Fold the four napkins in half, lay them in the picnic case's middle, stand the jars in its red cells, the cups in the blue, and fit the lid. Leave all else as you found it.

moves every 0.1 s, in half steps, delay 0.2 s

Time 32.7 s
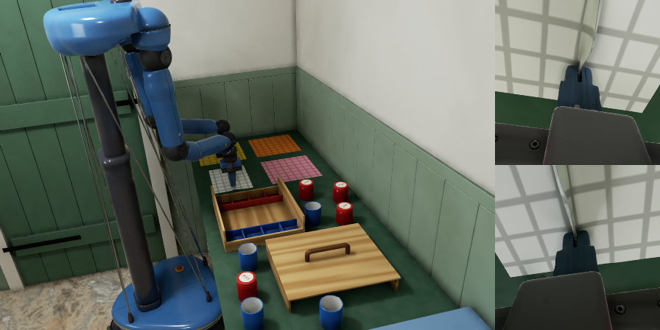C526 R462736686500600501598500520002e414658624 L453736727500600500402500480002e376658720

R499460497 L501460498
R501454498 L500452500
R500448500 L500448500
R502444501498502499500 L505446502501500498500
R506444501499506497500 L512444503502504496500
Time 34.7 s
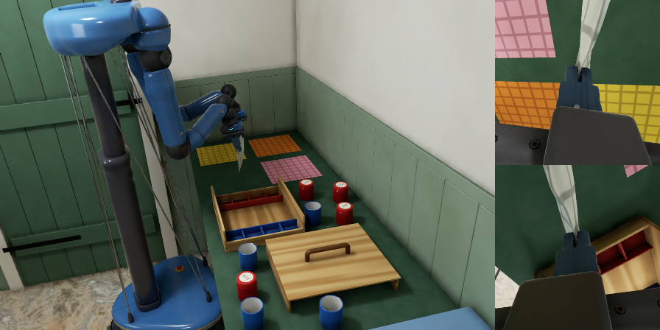C526 R474692688520598497597479490002e416658627 L478692729520598497403521510002e388656722

R524478504498518490500 L549478498498518490500
R525480502498518490500 L552480497499518488500
R527482503498518490500 L554482496497518488500
R527484503497520488500 L555484494496520489500
R527488503497520488500 L555486494496520489500
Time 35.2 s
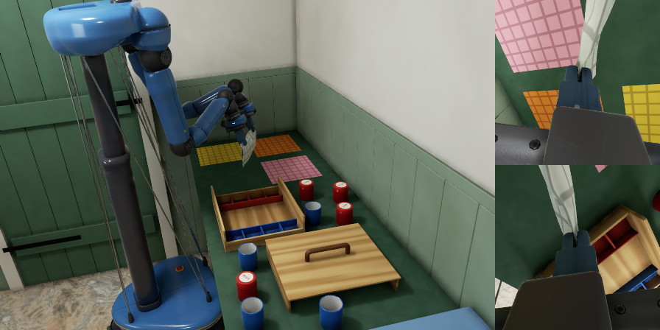C526 R480686689528595491592470475002e420657632 L491686729529595491408530525002e398653723

R525490502498518490500 L551490494498518490500
R523492502497516492500 L545492496498516490500
R519494502497514492500 L539494495498514490500
R515498500499512493500 L532496497499512493500
R513498501498510495500 L525496498500510496500
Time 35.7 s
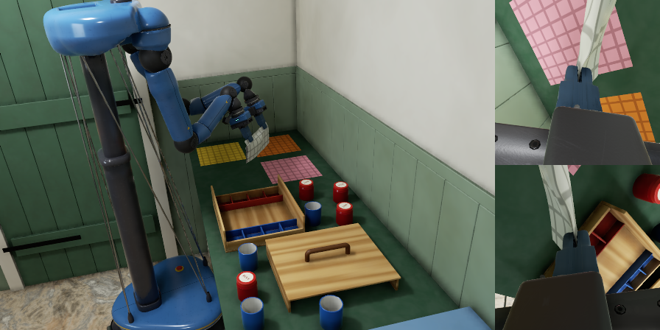C526 R488683689535592482583460460002e424656638 L506683727536592482418540540002e409648726

R509498500499506497500 L518498499499506497500
L509498500499502497500
hold
L498500499
hold
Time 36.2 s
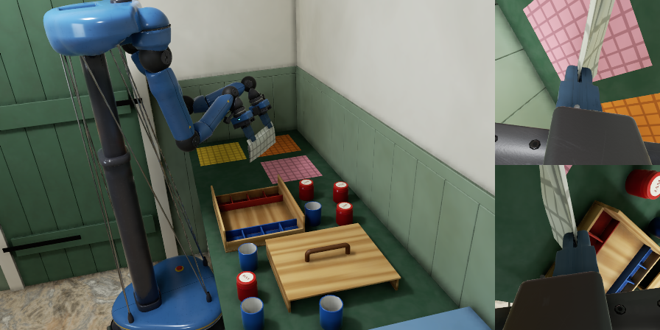C526 R490683689537591480580458456002e425655639 L511683727537591479421542544002e412647726

hold
R500500500500502500500
hold
hold
hold
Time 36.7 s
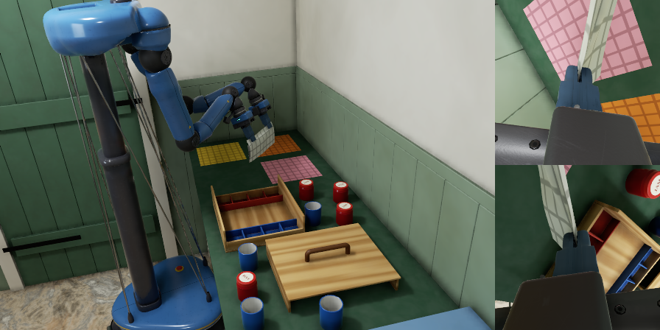C526 R490683689537591480579458456002e425655640 L511683727537591480421542544002e412647726

hold
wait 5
B500500495
B500500485
B500500474
B500500464
